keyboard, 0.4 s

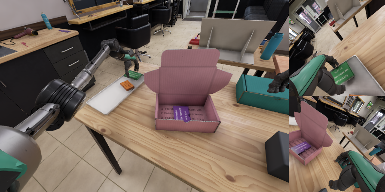R 368 261 250, -18 98 -1, -7 0 100, 62, tips 15 8 124, 21 85 125, 4 86 125, -13 86 121, -27 88 109. L -99 401 653, 0 100 0, -53 0 -85, 66, tips 15 -6 124, 24 -87 126, 6 -87 125, -10 -40 66, -22 -39 59. Base. Head 22 33. Camera 435, -4 67 74, 100 7 0

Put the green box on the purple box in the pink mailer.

L> a1 f2
